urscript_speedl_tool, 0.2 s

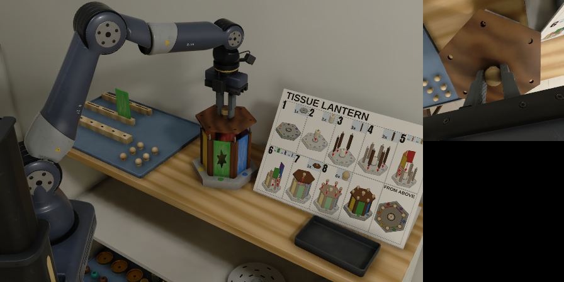R 44 636 1182, 1 100 0, 82 -1 -57, 25. Base. Camera 842, 0 53 85, 100 -1 0

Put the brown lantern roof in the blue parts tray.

speedl(in_tool([0.005, -0.019, -0.001, 0.00, 0.00, 0.00]), a=5)
rq_move(254)
set_base([0.000, 0.000, 0.00])
